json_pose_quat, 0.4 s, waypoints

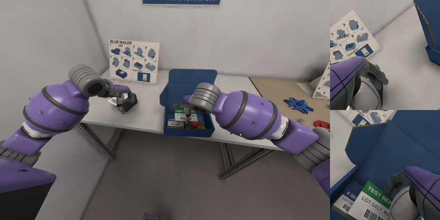R 492 -10 981, 2 0 -100, 98 19 2, 69, tips 15 4 124, 24 88 125, 6 89 125, -10 43 56. L 459 271 1013, 0 0 -100, -100 3 0, 63, tips 15 -7 124, 24 -86 125, 6 -85 126, -10 -40 66. Base. Head 12 47. Camera 132 17 1381, 67 14 -73, 21 -98 0
{"right": {"position": [0.492, -0.010, 0.981], "rotation": [0.006, 0.638, 0.770, 0.006], "gripper": 0.069, "thumb": [0.015, 0.004, 0.124], "index": [0.024, 0.088, 0.125], "middle": [0.006, 0.089, 0.125], "ring": [-0.010, 0.043, 0.056]}, "left": {"position": [0.459, 0.271, 1.013], "rotation": [0.001, 0.698, -0.716, 0.000], "gripper": 0.063, "thumb": [0.015, -0.007, 0.124], "index": [0.024, -0.086, 0.125], "middle": [0.006, -0.085, 0.126], "ring": [-0.010, -0.040, 0.066]}, "base": [0.000, 0.000, 0.000], "head": [0.211, 0.822]}

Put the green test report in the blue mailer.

{"right": {"position": [0.505, 0.024, 0.943], "rotation": [0.001, 0.644, 0.765, 0.000], "gripper": 0.054, "thumb": [0.016, 0.022, 0.124], "index": [0.023, 0.080, 0.125], "middle": [0.006, 0.081, 0.124]}, "left": {"position": [0.458, 0.271, 1.013], "rotation": [0.002, 0.698, -0.716, 0.000], "gripper": 0.064, "index": [0.024, -0.085, 0.125]}}
